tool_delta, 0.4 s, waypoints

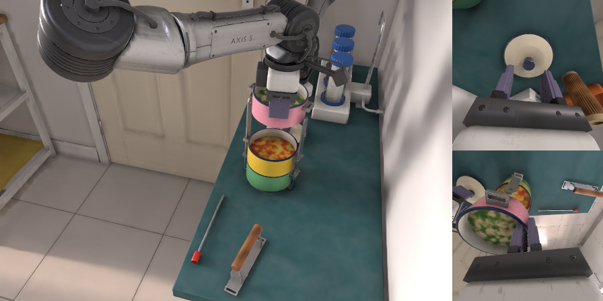R 105 446 608, 0 100 0, -15 0 -99, 6. L 168 606 815, 0 100 0, -43 0 90, 48. Base. Camera 681, 0 67 74, 100 -1 0

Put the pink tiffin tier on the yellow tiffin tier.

R498504506501500500494 L500500500 B500500500
